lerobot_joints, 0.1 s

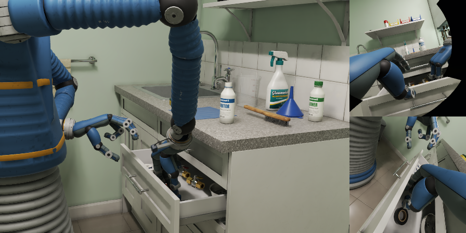R joints 100 34 27 103 26 -8 -151, 538 -198 69, 20 0 -98, -9 100 -2, 41, tips 26 41 198, 40 107 200, 11 109 200, -18 65 106. L joints 41 35 62 125 -61 94 -59, 424 30 175, 66 -36 -65, -72 -7 -69, 88, tips 26 -18 198, 42 -131 200, 11 -132 199, -18 -65 106. Torso joints 292. Camera 24 -1424 631, 39 90 -21, 92 -39 2
{"right_j1.pos": 99.9, "right_j2.pos": 33.7, "right_j3.pos": 26.9, "right_j4.pos": 103.1, "right_j5.pos": 26.2, "right_j6.pos": -8.5, "right_j7.pos": -151.0, "right_grip.pos": 27, "right_thumb_x.pos": 26.3, "right_thumb_y.pos": 41.2, "right_thumb_z.pos": 197.9, "right_index_x.pos": 39.8, "right_index_y.pos": 107.3, "right_index_z.pos": 199.8, "right_middle_x.pos": 11.0, "right_middle_y.pos": 109.0, "right_middle_z.pos": 199.7, "right_ring_x.pos": -18.3, "right_ring_y.pos": 64.7, "right_ring_z.pos": 106.5, "left_j1.pos": 41.0, "left_j2.pos": 35.2, "left_j3.pos": 61.6, "left_j4.pos": 125.3, "left_j5.pos": -60.9, "left_j6.pos": 94.3, "left_j7.pos": -59.3, "left_grip.pos": 57, "left_thumb_x.pos": 26.1, "left_thumb_y.pos": -18.2, "left_thumb_z.pos": 198.0, "left_index_x.pos": 42.2, "left_index_y.pos": -131.2, "left_index_z.pos": 199.5, "left_middle_x.pos": 11.1, "left_middle_y.pos": -132.0, "left_middle_z.pos": 199.2, "left_ring_x.pos": -18.5, "left_ring_y.pos": -64.6, "left_ring_z.pos": 106.3, "t1.pos": 292.1}

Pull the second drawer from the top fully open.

{"right_j1.pos": 100.4, "right_j2.pos": 35.3, "right_j3.pos": 25.3, "right_j4.pos": 109.0, "right_j5.pos": 21.3, "right_j6.pos": -7.5, "right_j7.pos": -149.9, "right_grip.pos": 27, "right_thumb_x.pos": 26.4, "right_thumb_y.pos": 40.4, "right_thumb_z.pos": 198.3, "right_index_x.pos": 41.5, "right_index_y.pos": 109.2, "right_index_z.pos": 199.6, "right_middle_x.pos": 10.9, "right_middle_y.pos": 108.5, "right_middle_z.pos": 199.8, "right_ring_x.pos": -18.3, "right_ring_y.pos": 64.7, "right_ring_z.pos": 106.6, "left_j1.pos": 44.8, "left_j2.pos": 39.4, "left_j3.pos": 64.9, "left_j4.pos": 134.2, "left_j5.pos": -56.4, "left_j6.pos": 92.9, "left_j7.pos": -57.8, "left_grip.pos": 58, "left_thumb_x.pos": 26.2, "left_thumb_y.pos": -18.2, "left_thumb_z.pos": 198.0, "left_index_x.pos": 42.1, "left_index_y.pos": -131.3, "left_index_z.pos": 199.5, "left_middle_x.pos": 11.1, "left_middle_y.pos": -131.5, "left_middle_z.pos": 199.2, "left_ring_x.pos": -18.5, "left_ring_y.pos": -64.6, "left_ring_z.pos": 106.4, "t1.pos": 291.7}
